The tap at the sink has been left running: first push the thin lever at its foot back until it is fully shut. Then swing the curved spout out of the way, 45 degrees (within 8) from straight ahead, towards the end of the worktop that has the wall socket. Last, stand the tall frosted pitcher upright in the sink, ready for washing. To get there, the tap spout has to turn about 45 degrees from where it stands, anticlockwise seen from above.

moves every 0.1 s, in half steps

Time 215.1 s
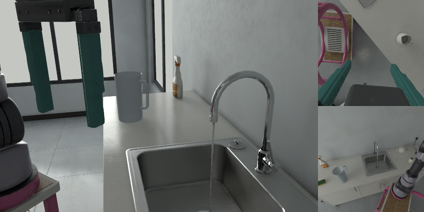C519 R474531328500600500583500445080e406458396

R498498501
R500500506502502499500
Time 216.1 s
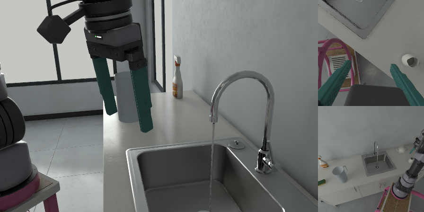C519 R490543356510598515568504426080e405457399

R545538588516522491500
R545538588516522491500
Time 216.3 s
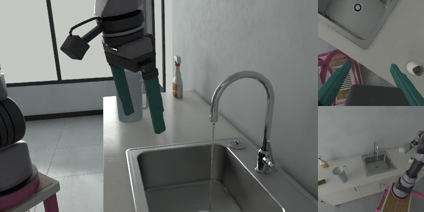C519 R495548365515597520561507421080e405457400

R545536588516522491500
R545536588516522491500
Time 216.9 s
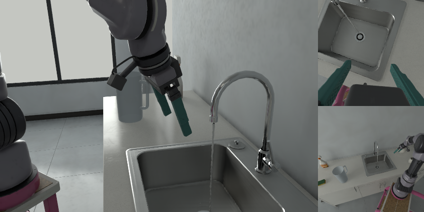C519 R511561393530590531541517410080e409458401

R545534587515524489500
R546534586515522489500
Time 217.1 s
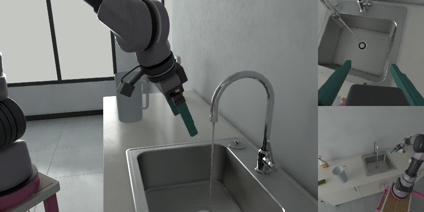C519 R516565403536587533534520408080e412458402

R546536586516522491500
R543534581516520491500e536508495
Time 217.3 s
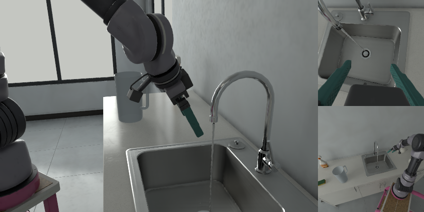C519 R522569412541584535527525407080e415459402

R538528572514518491500
R530522553510516493500
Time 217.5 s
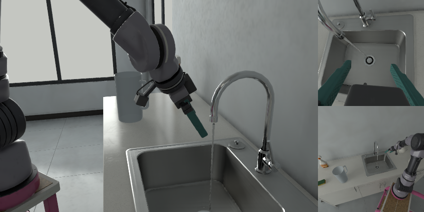C519 R526572419546581536521529407080e419460401

R519514538507510496500
R508504518
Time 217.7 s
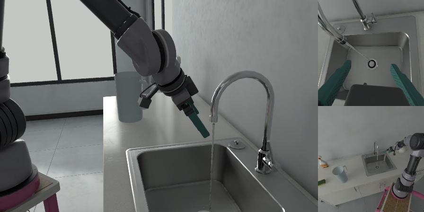C519 R527574423548580536519531407080e422460402

hold
R498498501501500497500
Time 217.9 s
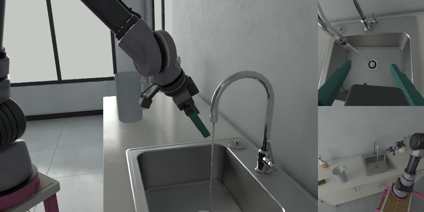C519 R528574423548580536519531407080e422460402

hold
R497496499500500500500
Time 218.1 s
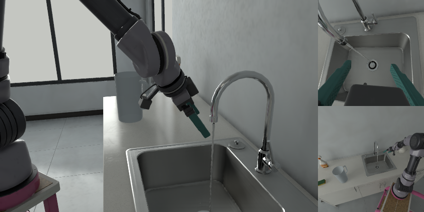C519 R528574423548580536519531407080e422460401

hold
hold
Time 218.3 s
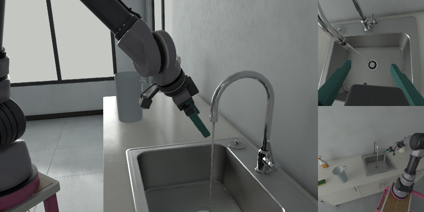C519 R528574423548580536519531407080e422460401

R496498501
hold
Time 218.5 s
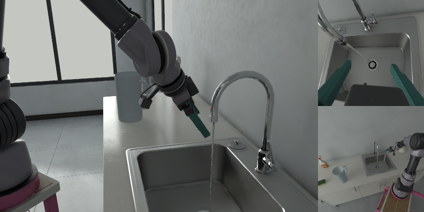C519 R528574423548580536519531407080e422460401

R498498501500500500460
R508504504500500500460
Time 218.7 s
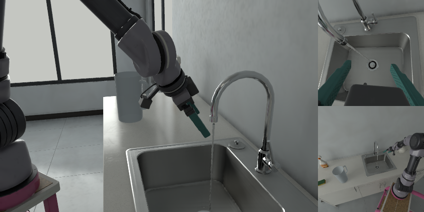C519 R528574423548580536519531407080e422460401

R520512510500500500460
R538524519
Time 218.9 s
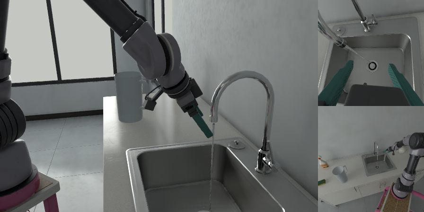C519 R531576425548580536519531407056e425461401

R552536525499500498460
R567546531499500498460
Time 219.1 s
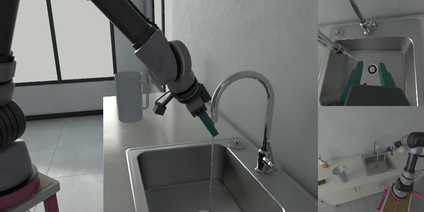C519 R538581427548580536519531407016e432464400

R574550533500500500469
R577552536
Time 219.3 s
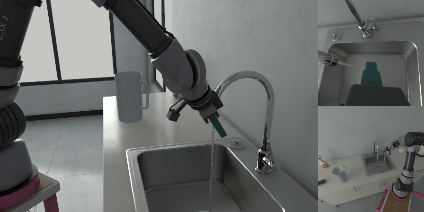C519 R546587431548580536519531407000e442468400

R576550534
R577548536
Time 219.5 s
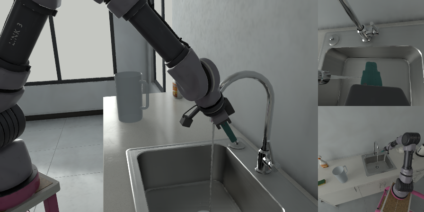C519 R555593435548580536519531407000e452473401

R579548536
R576542534
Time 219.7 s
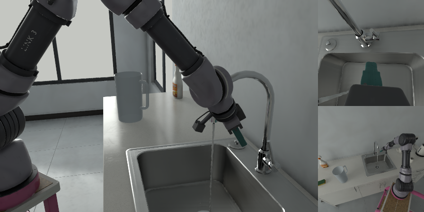C519 R564598439548580536519531407000e461479403

R570534530501500497500
R556522524
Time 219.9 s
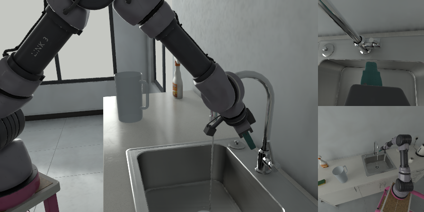C519 R571602442548580536519531407000e467485406

R545512515
R537502511
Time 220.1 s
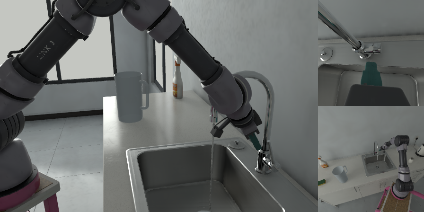C519 R576603444548580536519531407000e471489408

R534498508
R533496506
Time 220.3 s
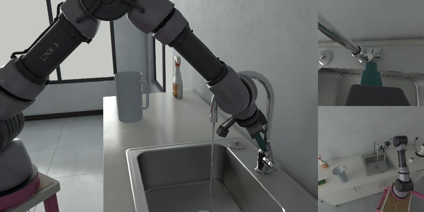C519 R580603445548580536519531407000e473491410

R533496506
R536496507
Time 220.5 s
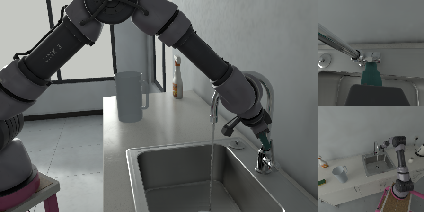C519 R583603445548580537519531407000e475493412

R538496507
R533496506
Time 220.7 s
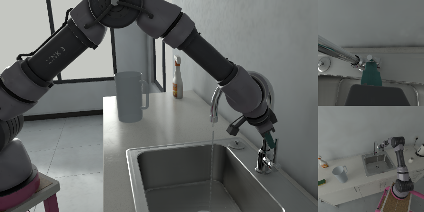C519 R587603446548580537519531407000e477495414

R525498505
R514498504
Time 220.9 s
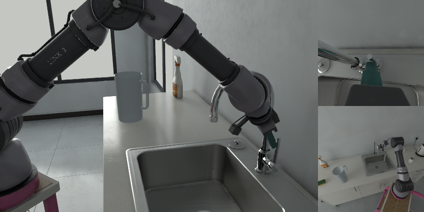C519 R588603446547580537519531407000e478497415

hold
hold
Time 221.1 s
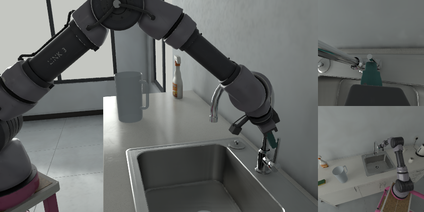C519 R588603446547580537519531407000e478497415

hold
R504494499
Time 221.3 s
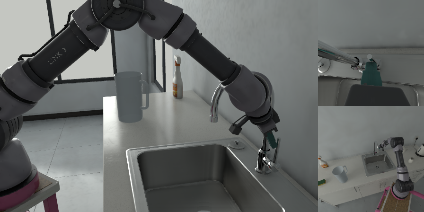C519 R588603446547580537519531407000e478497415

R488486495
R460474488
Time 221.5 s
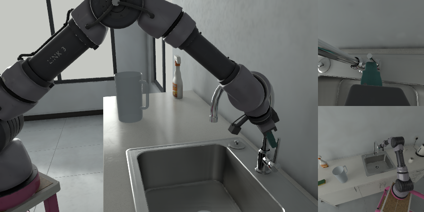C519 R587602446548580537519531407000e477496414

R431464480499500498540
R414452475498500501540
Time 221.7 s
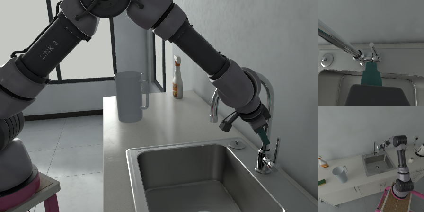C519 R579598443548580536519531407000e472490411

R408444475496500501540
R410438476494500502540
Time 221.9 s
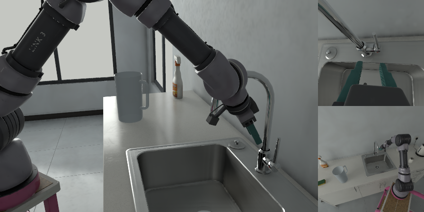C519 R569592441548581535519529406043e464482410

R414432475491498505528
R417428478489498506500
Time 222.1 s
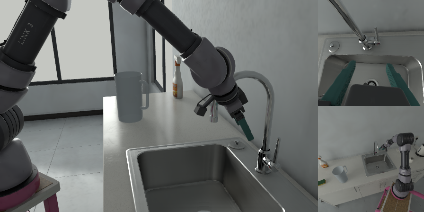C519 R560585438546582532519526405062e455475411

R420424479489498506500
R420422479489498506500
